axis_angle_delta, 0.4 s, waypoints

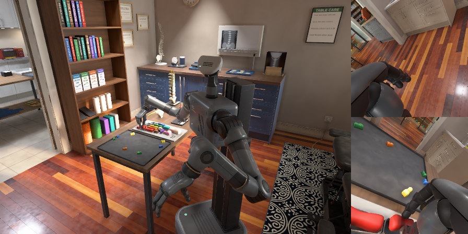R 350 -655 50, 4 4 -100, 90 43 5, 2, tips 16 33 123, 25 58 125, 6 45 63, -14 43 56. L 421 454 259, 0 0 -100, -100 0 0, 96, tips 17 13 122, 29 -106 123, 6 -107 125, -18 -107 121. Base. Camera 586 1006 833, -28 -87 -39, -95 31 -1

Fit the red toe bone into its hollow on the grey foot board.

right position: -0.3 -0.2 -0.2; rotation: -0.18 0.64 0.74 0.4; gripper: 0.1; thumb: 0.3 0.9 -0.3; index: -0.1 -0.9 -0.3; middle: 0.0 0.0 0.1; ring: 0.0 0.0 0.0
left position: 0.1 0.0 0.0; rotation: 0.03 0.37 -0.93 0.2
base: 0.0 0.0 0.0
